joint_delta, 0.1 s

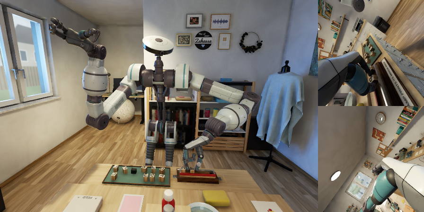R joints 65 16 -1 127 13 -75 101, 705 -222 710, 75 64 16, 63 -77 12, 119, tips 21 -14 152, 30 130 154, 6 130 155. L joints 37 73 -44 119 79 -35 -54, 572 292 46, 46 3 -89, -18 98 -6, 12, tips 21 -35 153, 23 -82 155, 9 -54 83. Torso joints 537. Base. Camera 1339 273 546, -95 -20 -22, -21 98 1

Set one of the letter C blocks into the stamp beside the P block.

Rt500500500i500500500m500500500 L512507508512512484504501t500500500i500501500m500500503 B500500500
